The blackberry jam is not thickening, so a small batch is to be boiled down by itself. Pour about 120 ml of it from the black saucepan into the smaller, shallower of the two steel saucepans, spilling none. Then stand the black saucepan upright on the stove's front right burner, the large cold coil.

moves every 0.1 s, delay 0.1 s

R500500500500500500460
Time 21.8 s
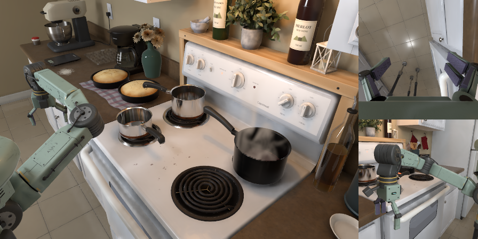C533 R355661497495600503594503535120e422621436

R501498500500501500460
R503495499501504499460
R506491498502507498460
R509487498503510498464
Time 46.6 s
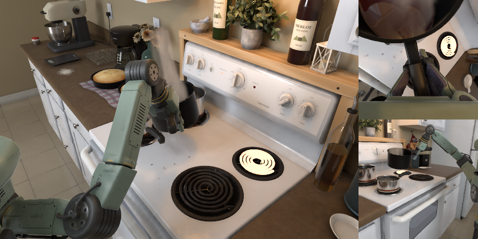C533 R500620425534588533594468488004e452623341

R522506449502501512500e492495482
R523505450502500509500e492494484
R524503451502500506500
R523502451503501504500
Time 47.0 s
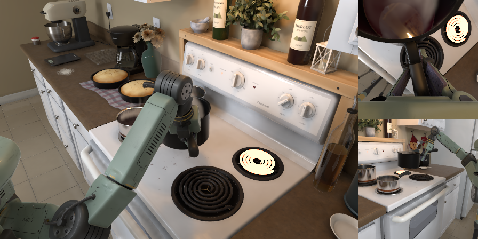C533 R510624404517593532598485490004e448621333

R524502452503501502500
R524507452
R523513455502500500500
R521524460e497508486
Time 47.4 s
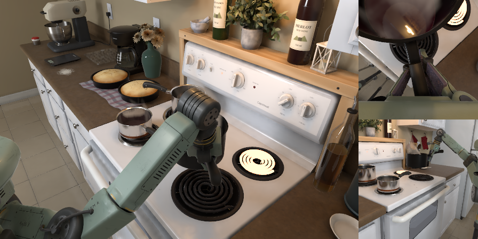C533 R521627383515593532599488490004e447622329

R517532467503500499500e495510482
R512537476503500499500e496518480
R505536488e501527485
R501529497e505529491
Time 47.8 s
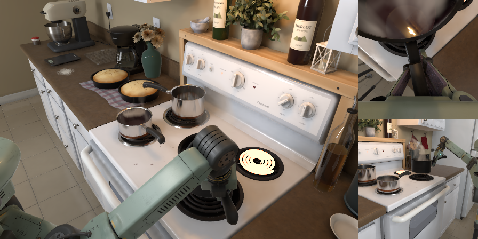C533 R528642370515593532599487490004e445627322

R499520499e506526496
R499510500e505519499
R499504499e505512501
R499500500e504505501
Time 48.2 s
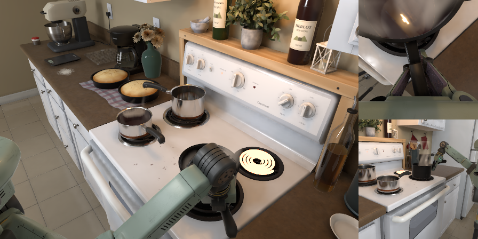C533 R528651370515594532599487490004e446638319

R499498500503500501500e502502501
hold
hold
hold
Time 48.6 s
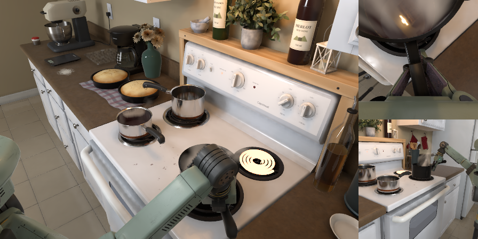C533 R528652370515594532599488490004e447639320

hold
R499498501
hold
hold
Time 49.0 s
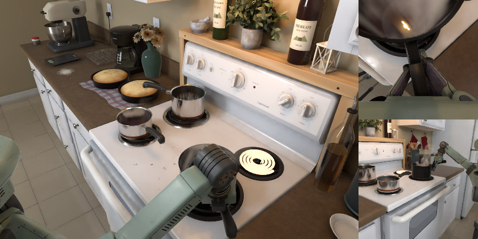C533 R528652370515593532599488490004e447639320

hold
R499500500499500500540
hold
R500500500501500501500
